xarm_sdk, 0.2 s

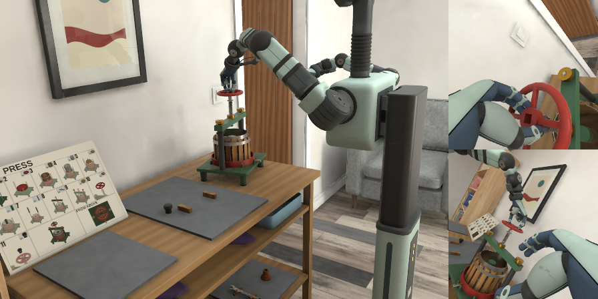R 427 -297 352, 6 67 -74, 60 57 56, 60, tips 13 3 105, 20 76 105, 5 76 105, -8 34 55. L 596 -7 367, 0 2 -100, -88 48 1, 25, tips 13 -20 104, 20 -57 105, 6 -58 105, -8 -36 47. Base. Camera -401 1368 643, 58 -76 -30, -80 -59 -5
right.set_servo_cartesian([427.3, -297.2, 352.1, 142.9, -21.4, 149.4])
right.set_gripper_position(636)
right.move_thumb(12.9, 2.9, 104.7)
right.move_index(19.7, 75.7, 105.3)
right.move_middle(5.0, 75.9, 105.2)
right.move_ring(-8.4, 33.8, 55.5)
left.set_servo_cartesian([595.8, -6.6, 367.0, 179.7, 0.9, -118.4])
left.set_gripper_position(265)
left.move_thumb(13.2, -19.7, 104.3)
left.move_index(19.7, -57.1, 105.1)
left.move_middle(5.7, -57.8, 105.4)
left.move_ring(-8.4, -35.9, 46.9)
base.move(0.0, 0.0, 0.0)

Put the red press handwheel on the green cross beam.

right.set_servo_cartesian([427.2, -296.0, 352.5, 143.0, -21.4, 149.3])
right.set_gripper_position(639)
right.move_thumb(13.0, 2.8, 104.7)
right.move_index(19.7, 75.9, 105.2)
right.move_middle(4.9, 76.1, 105.2)
right.move_ring(-8.4, 33.9, 54.8)
left.set_servo_cartesian([595.7, -6.1, 356.4, 179.7, 0.8, -118.4])
left.set_gripper_position(107)
left.move_thumb(14.4, -38.7, 98.9)
left.move_index(18.8, -48.7, 103.4)
left.move_middle(5.0, -47.3, 101.7)
left.move_ring(-8.4, -35.6, 47.1)
base.move(0.1, 0.0, 0.0)
